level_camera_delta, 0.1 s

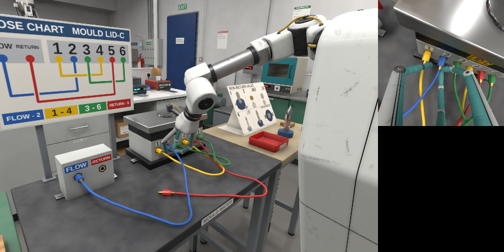R -46 357 768, -31 84 46, 83 0 56, 18, tips 0 -33 201, 5 3 201, -6 4 200. Base. Camera 429, 1 32 95, 100 -4 0

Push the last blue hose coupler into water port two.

R498487492500497500499t500500500i499494498m500500499 B500500500
